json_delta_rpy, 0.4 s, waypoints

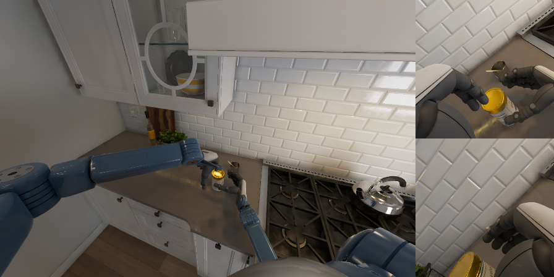R 677 -395 107, 91 40 -9, 40 -92 -2, 119, tips 21 -6 176, 30 135 178, 6 134 178, -18 135 173, -40 147 146. L 615 -266 245, 0 -2 -100, -68 74 -1, 110, tips 21 -1 177, 33 -132 178, 9 -132 178, -14 -57 94, -30 -56 84. Camera 139 -39 819, 76 -35 -54, -41 -91 0

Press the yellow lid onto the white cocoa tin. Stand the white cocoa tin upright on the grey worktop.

{"right": {"position": {"x": -43.4, "y": -19.4, "z": 19.0}, "rotation": {"roll": 0.0, "pitch": -0.3, "yaw": 0.2}, "grip": 0.85, "thumb": {"thumb_x": 0.1, "thumb_y": 3.1, "thumb_z": 0.0}, "index": {"index_x": 0.0, "index_y": -0.5, "index_z": 0.0}, "middle": {"middle_x": 0.1, "middle_y": -0.6, "middle_z": -0.1}, "ring": {"ring_x": 0.1, "ring_y": -0.6, "ring_z": 0.0}, "little": {"little_x": 0.1, "little_y": 0.3, "little_z": 0.0}}, "left": {"position": {"x": 0.3, "y": 0.0, "z": -0.1}, "grip": 0.81, "thumb": {"thumb_x": 0.1, "thumb_y": 0.0, "thumb_z": 0.2}, "index": {"index_x": 0.0, "index_y": -0.2, "index_z": 0.0}, "middle": {"middle_x": 0.0, "middle_y": 0.4, "middle_z": -0.3}, "ring": {"ring_x": -0.1, "ring_y": -0.1, "ring_z": 0.0}, "little": {"little_x": 0.3, "little_y": 0.0, "little_z": -0.1}}}
